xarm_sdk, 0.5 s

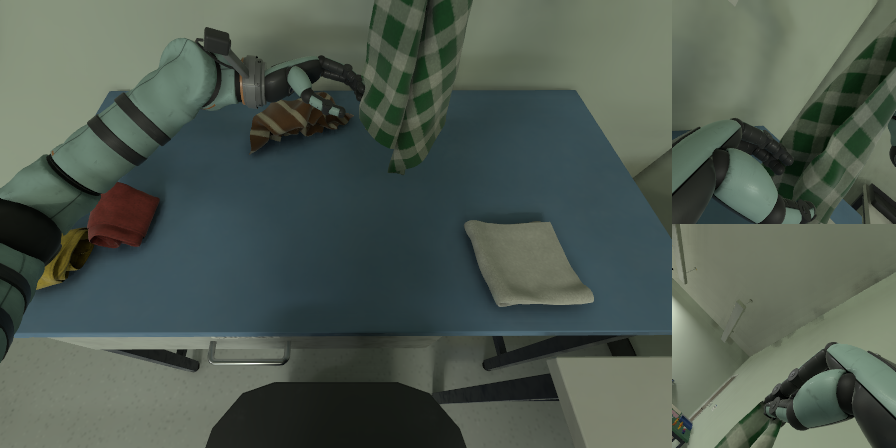R 518 -96 1351, 0 91 -42, 0 42 91, 0, tips 14 36 104, 18 42 105, 4 32 102. L 522 -17 1032, -56 -81 -18, -82 57 1, 38, tips 12 -14 105, 18 -64 105, 4 -64 105. Base. Head 0 48. Camera 167 0 1298, 52 0 -86, 0 -100 0
right.set_servo_cartesian([517.8, -95.7, 1351.3, 114.9, -0.3, 179.9])
right.set_gripper_position(0)
right.move_thumb(14.0, 36.3, 104.3)
right.move_index(17.9, 41.8, 105.4)
right.move_middle(4.1, 32.2, 102.2)
left.set_servo_cartesian([521.8, -17.1, 1032.3, 178.2, -79.9, -122.9])
left.set_gripper_position(397)
left.move_thumb(12.5, -14.1, 104.7)
left.move_index(17.9, -64.3, 105.2)
left.move_middle(3.5, -64.4, 105.0)
base.move(0.0, 0.0, 0.0)
head.move(0.0, 48.1)

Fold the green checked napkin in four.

right.set_servo_cartesian([517.8, -95.6, 1351.3, 114.9, -0.2, 179.9])
right.move_thumb(17.4, 66.6, 86.7)
right.move_index(15.1, 19.9, 93.7)
right.move_middle(4.6, 27.8, 98.6)
left.set_servo_cartesian([508.1, -42.4, 1026.9, 178.1, -79.9, -122.9])
left.set_gripper_position(400)
left.move_thumb(12.2, -14.3, 104.2)
left.move_index(17.8, -64.4, 105.2)
left.move_middle(3.5, -64.6, 105.1)
